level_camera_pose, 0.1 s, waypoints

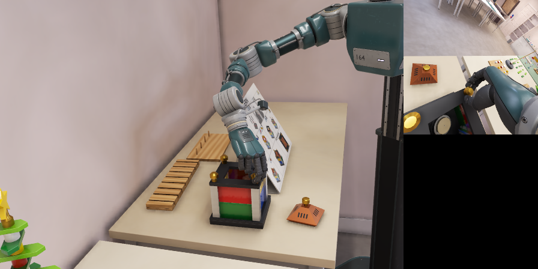R 100 553 1067, 0 100 1, 39 0 -92, 16, tips 14 31 124, 25 63 125, 6 62 125, -10 41 58, -21 40 53. Base. Camera 714, -3 36 93, 100 9 0
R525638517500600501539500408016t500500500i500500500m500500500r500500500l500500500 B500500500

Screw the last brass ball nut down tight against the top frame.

R525638517500600500506500400002t504521492i498490497m500490496r500500499l500500499
